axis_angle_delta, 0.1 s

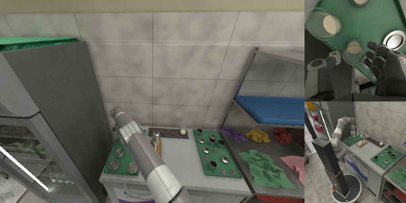R 755 260 81, -2 -1 -100, -87 -49 2, 63, tips 0 -45 176, 30 41 178, 0 42 178, -30 42 178. Base. Camera 28 139 901, 83 -17 -53, -20 -98 0

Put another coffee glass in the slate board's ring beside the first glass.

position: 0.0 0.0 0.0; gripper: 5.4; thumb: 0.0 0.5 0.0; index: 0.0 -0.5 0.0; middle: 0.0 -0.5 0.0; ring: 0.0 -0.5 0.0
base: 0.0 0.0 0.0
